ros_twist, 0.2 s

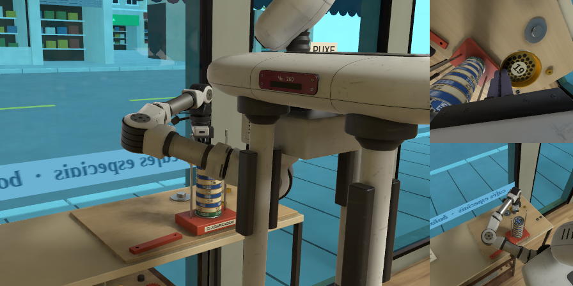R 693 -97 199, 1 0 -100, 88 -47 0, 3. Base. Camera -547 744 583, 79 -58 -21, -59 -81 1

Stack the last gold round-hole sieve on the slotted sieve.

twist: {linear: {x: -0.110, y: 0.020, z: 0.198}, angular: {x: 0.00, y: -0.01, z: 0.57}}
gripper: {position: 0.000}
cmd_vel: {linear: {x: 0.000, y: 0.000}, angular: {z: 0.00}}
